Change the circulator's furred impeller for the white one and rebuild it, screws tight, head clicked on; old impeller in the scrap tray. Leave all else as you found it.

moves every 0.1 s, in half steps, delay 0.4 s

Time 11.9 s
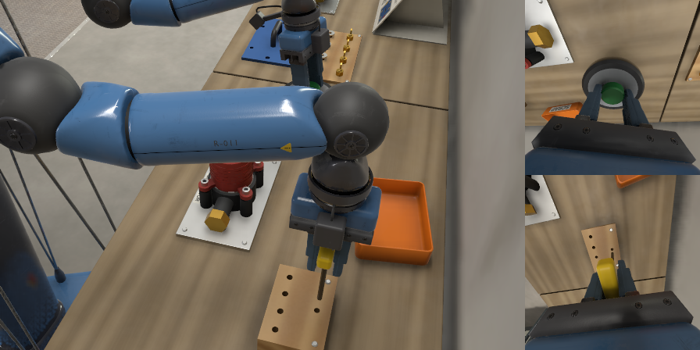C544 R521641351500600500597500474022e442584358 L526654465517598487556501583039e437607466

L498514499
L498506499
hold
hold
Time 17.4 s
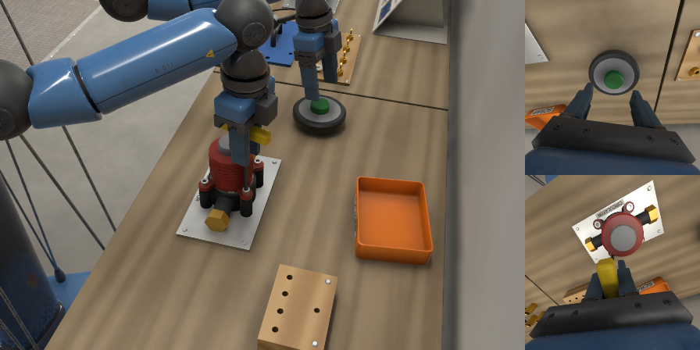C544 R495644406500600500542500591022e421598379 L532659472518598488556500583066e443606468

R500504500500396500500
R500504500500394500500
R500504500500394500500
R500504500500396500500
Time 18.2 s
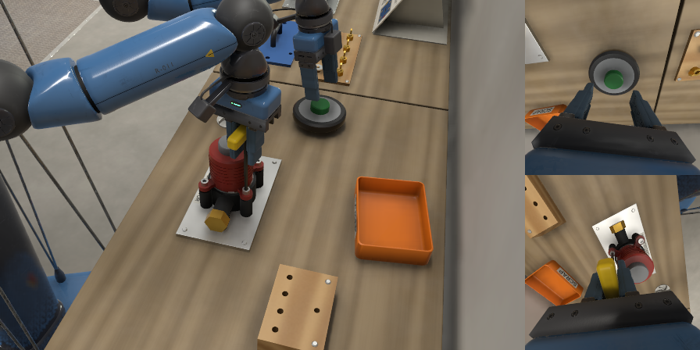C544 R495644406500600500409500541022e421598379 L532658472518598488556500583066e443606468

R500504500500396500500
R500504500500396500500
R500502500500394500500
R502502501500394500500
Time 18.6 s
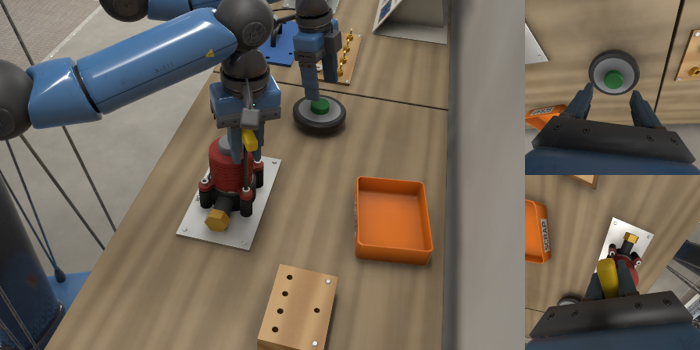C544 R495644406500600500407500463022e421598379 L532659472518598488556500583066e443606468

R502500501500394500500
R500498500502402501500
R500492500502444501500
R500486500501494498500
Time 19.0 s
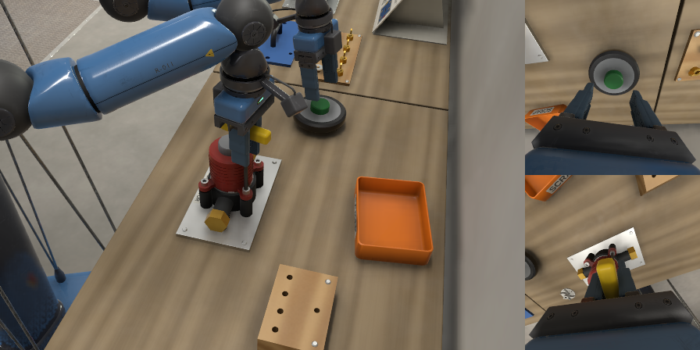C544 R495644406500600499460499408022e421598379 L532659472518598488556500583066e443606468

R500488500501546498500
R500494500500588500500
R500498500500604500500
R500500500500606500500
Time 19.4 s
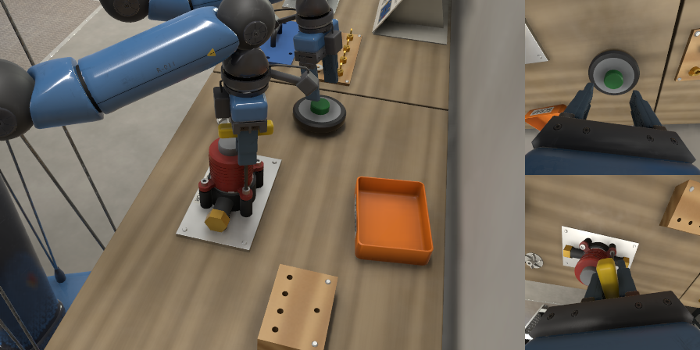C544 R495643406500600500513500401022e421598379 L532659472518598488556500583066e443606468

R498500499500606500500
R498500499500606500500
R499500502500606500500
R499498502499608502500
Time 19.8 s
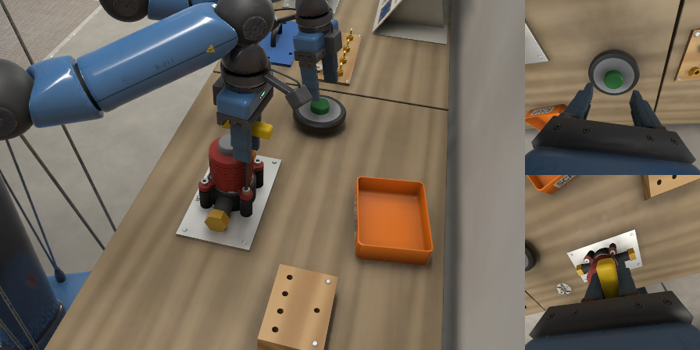C544 R495642406500600500451500413022e421598379 L532659472518598488556500583066e443606468

R500498500500608500500
R500500500500606500500
R498500499500606500500
R500498500500606500500
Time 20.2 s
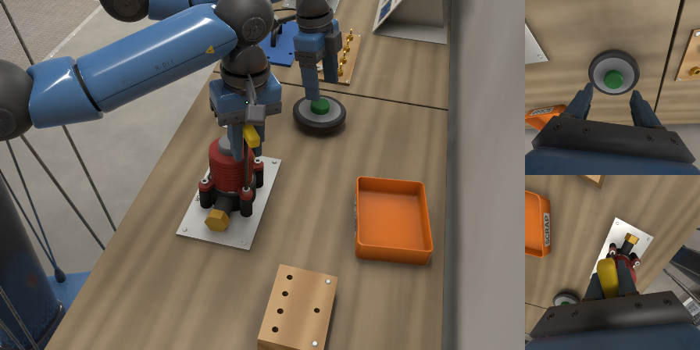C544 R495642406500600500403500475022e421598379 L532659472518598488556500583066e443606468

R500498500500606500500
R499498502500608500500
R497500501500608500500
R500500500500606500500
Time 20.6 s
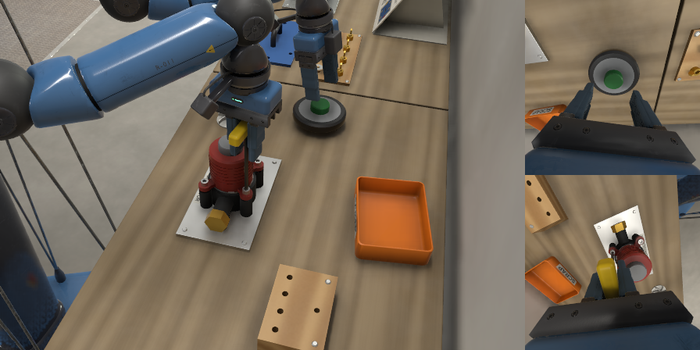C544 R495642406500600500415500553022e421598379 L532659472518598488556500583066e443606468

R500500500500606500500
R500498500500606500500
R500498500500606500500
R500498500500608500500
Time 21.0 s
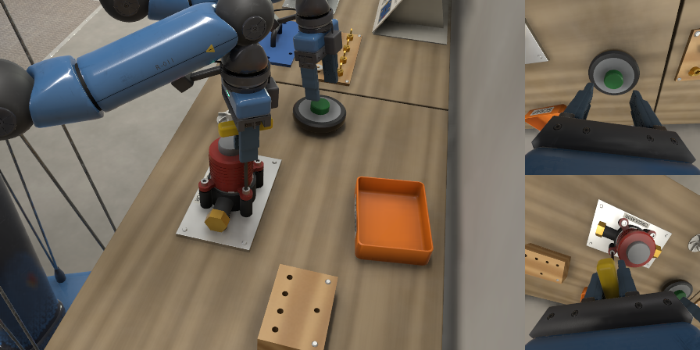C544 R495642406500600500471500596022e421598379 L532659472518598488556500583066e443606468

R500500500500608500500
R500500500500606500500
R500498500498606499500
R500498500498606499500
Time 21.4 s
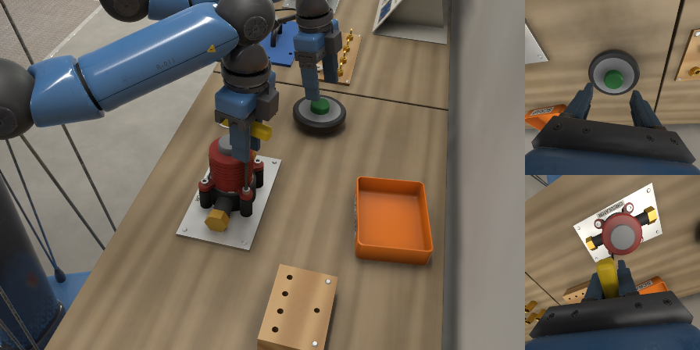C544 R495642406500600500549500587022e421597379 L532659472518598488556500583066e443606468

R500498500501608498500
R498500499501600498500
R498502499500560500500
R500502500500522500500
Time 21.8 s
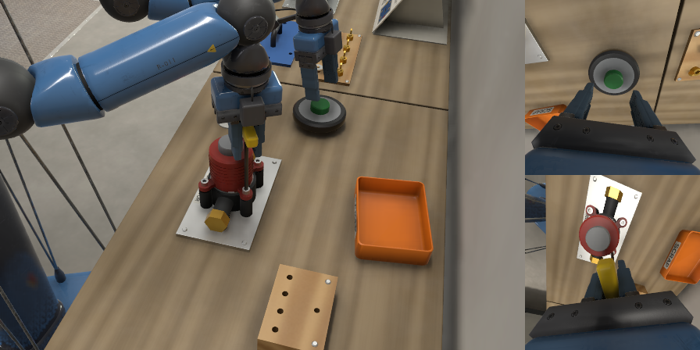C544 R495642406500600499599500514022e421597379 L532659472518598488556500583066e443606468

R500508500500504500500
R500514500
R500510500
hold
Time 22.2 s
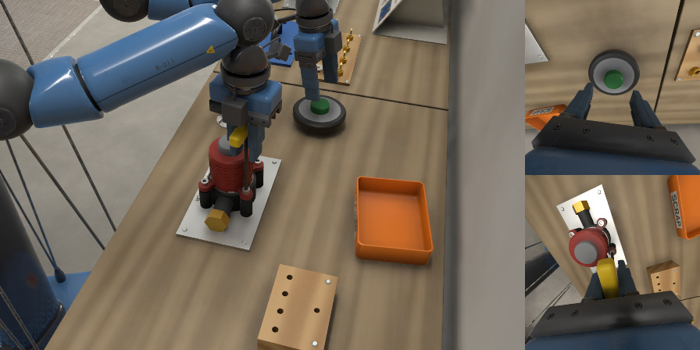C544 R495642406500600500591500459022e421598379 L532659472518598488556500583066e443606468

hold
R500504500500454500500
R500504500500408500500
R500504500500392500500
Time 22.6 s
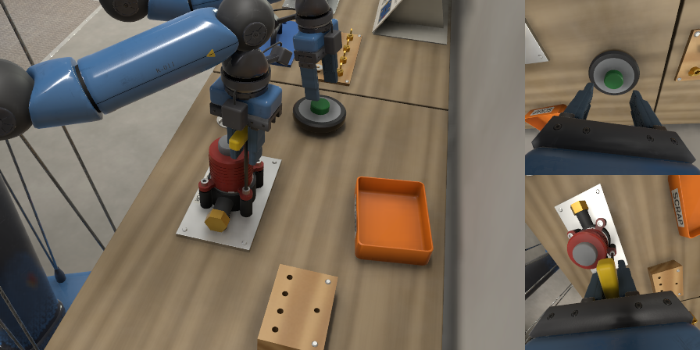C544 R495644406500600500590500457022e421598379 L532658472518598488556500583066e443606468

R500504500500392500500
R500504500500392500500
R500504500500390500500
R500504500500390500500
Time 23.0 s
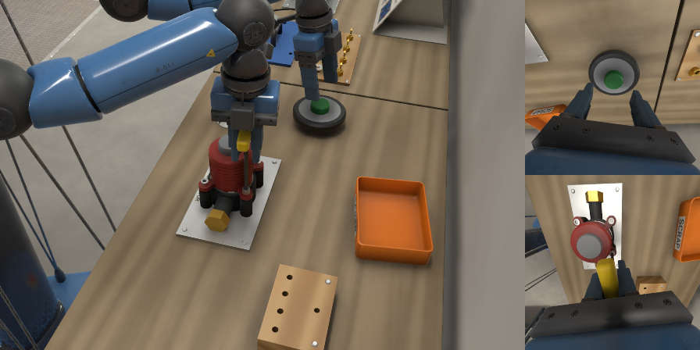C544 R495644406500600500600500499022e421598379 L532659472518598488556500583066e443606468

R500504500500390500500
R500504500500392500500
R500504500500392500500
R500504500500390500500
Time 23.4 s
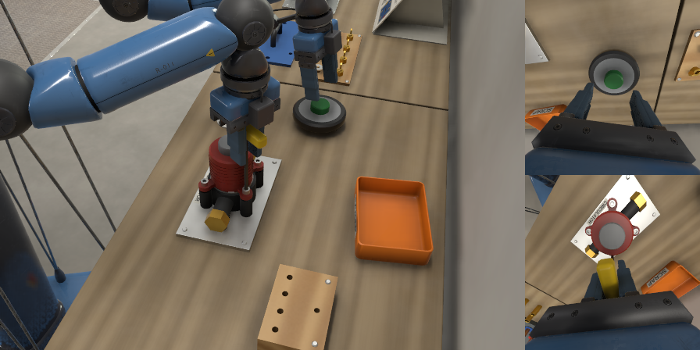C544 R495644406500600500569500572022e421598379 L532659472518598488556500583066e443606468

R500504500500390500500
R500504500500392500500
R500504500500392500500
R500504500500390500500
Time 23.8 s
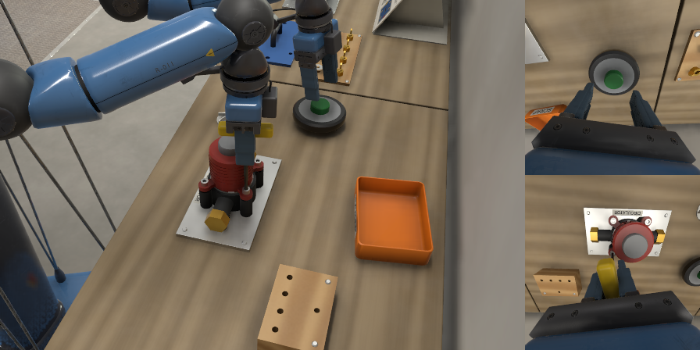C544 R495644406500600500495500600022e421598379 L532658472518598488556500583066e443606468

R500504500500390500500
R500504500500392500500
R500504500500390500500
R500504500500390500500
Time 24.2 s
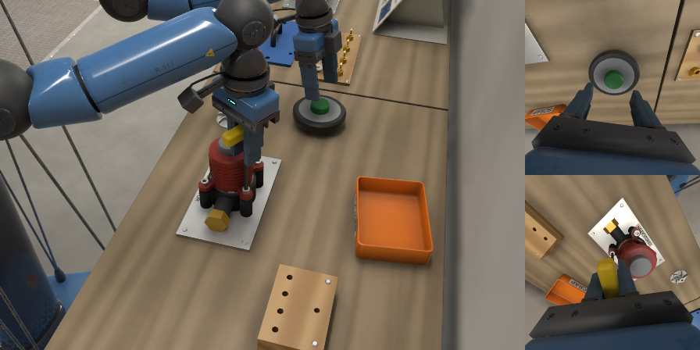C544 R495644406500600500424500564022e421598379 L532658472518598488556500583066e443606468

R500504500500392500500
R500504500500392500500
R500504500502390501500
R500502500502390501500
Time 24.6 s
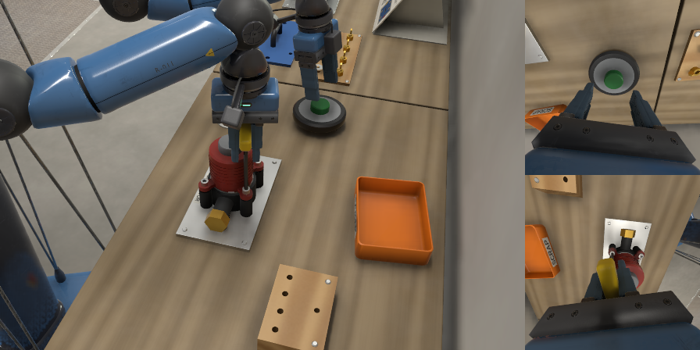C544 R495644406500600499401500488022e421598379 L532659472518598488556500583066e443606468

R500502500500390500500
R500500500500392500500
R500498500500400500500
R500492500500440500500
